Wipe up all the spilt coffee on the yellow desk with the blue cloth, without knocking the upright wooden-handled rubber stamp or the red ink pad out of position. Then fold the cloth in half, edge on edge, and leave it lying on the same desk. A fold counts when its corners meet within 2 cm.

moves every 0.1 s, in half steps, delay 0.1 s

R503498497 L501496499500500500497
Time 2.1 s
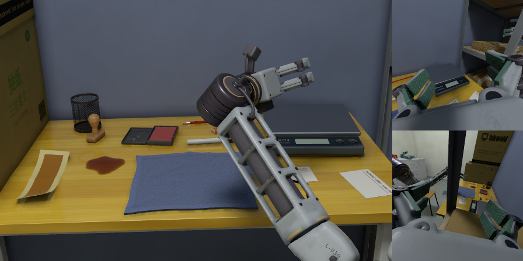C522 R679556541405517475478516596112e799592493 L545583518559508581577462448112e564632404

L489502502494492500500
L470510508487480501494
L458516511481472503500
L454518512479468503497
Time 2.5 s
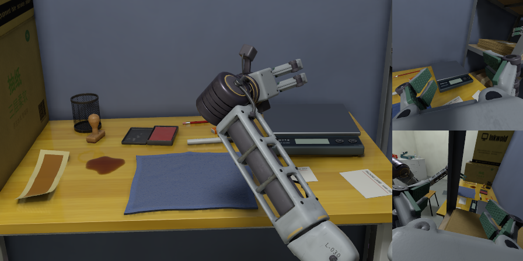C522 R679556541405517475478516596112e799592493 L541585519550514585581459458106e563631403

R501496499 L454518515480468502500
L454518515480470502497
L454518512480470502500
L454518512480468502500
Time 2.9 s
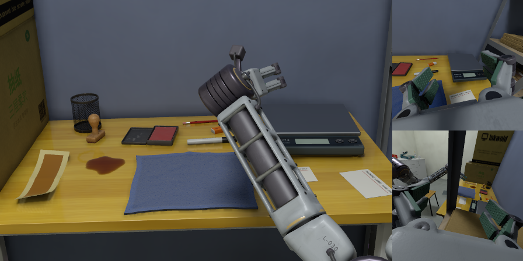C522 R679556542405517475478516596112e799592493 L530590523530529591589456485100e560626398

L455516513480468502500
L454518512480468502495
L454518512479468503500
L454518512479468503496
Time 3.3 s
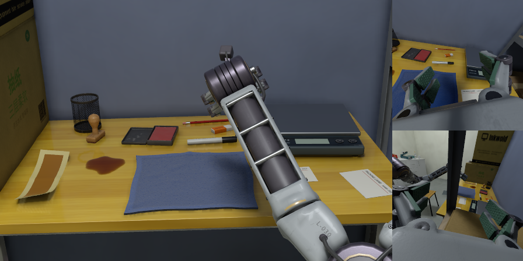C522 R679556541405517475478516596112e799592493 L519595526507543590589457513095e556619395

L454518512480470502500
L456518511480470502500
L456518511480468502500
L454518512480468502495
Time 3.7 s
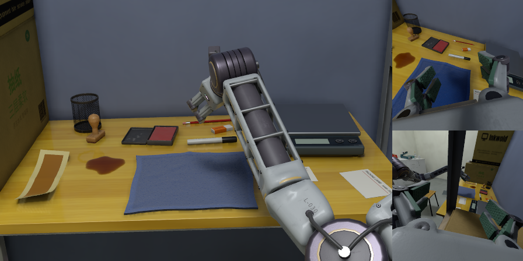C522 R679556542405517475478516596112e799592493 L510599528489555583585462536092e550612397

L454518512479470503500
L456518511477470502497
L456516511479468500500
L456516511480468502497
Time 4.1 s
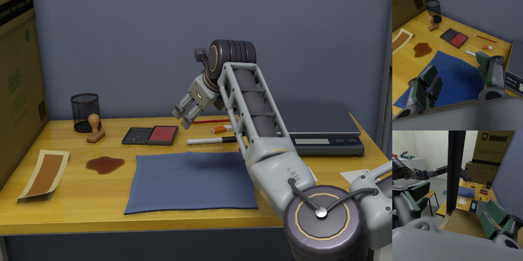C522 R679556542405517475478516596112e799592493 L500604531471567568574471560084e543602402

L456516511480470502500
L458518511480470502497
L458518511479470503500
L456518511479470503497
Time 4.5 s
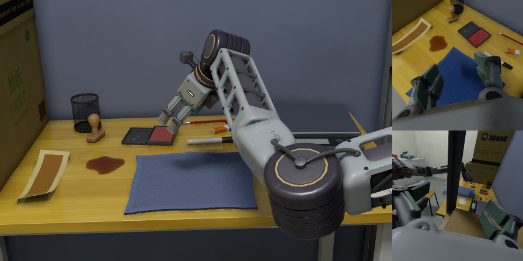C522 R679556542405517475478516596112e799592493 L488610534454576546555484582078e537591411

L457514509480470502500
L463514510482472501500
L471510507486478502500
L484502501493488501500
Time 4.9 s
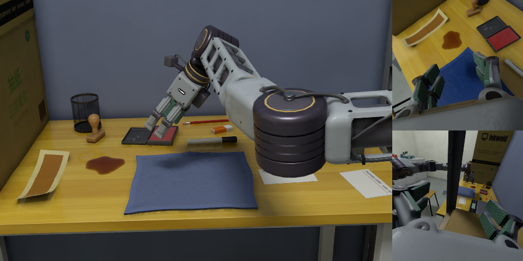C522 R679556542405517475478516596112e799592493 L479614537446581523536498593075e534574424

hold
hold
hold
hold
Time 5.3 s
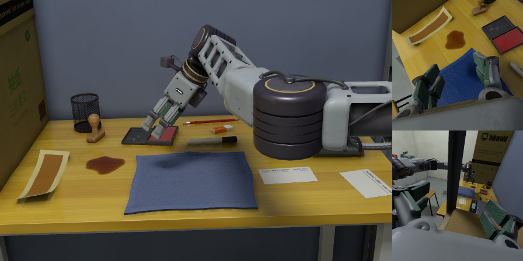C522 R679556541405517475478516596112e799592493 L477614537445581519533500594075e534569428

hold
L503492497
L504490496
hold
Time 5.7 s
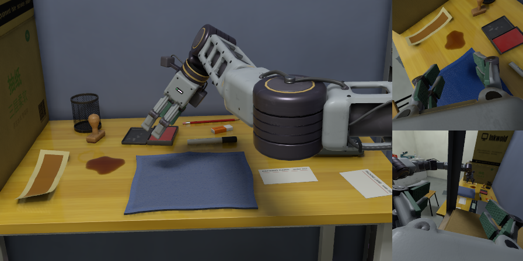C522 R679556542405517475478516596112e799592493 L477614537445581520533500594075e534569428

L503496497
hold
hold
L484522506500500503500
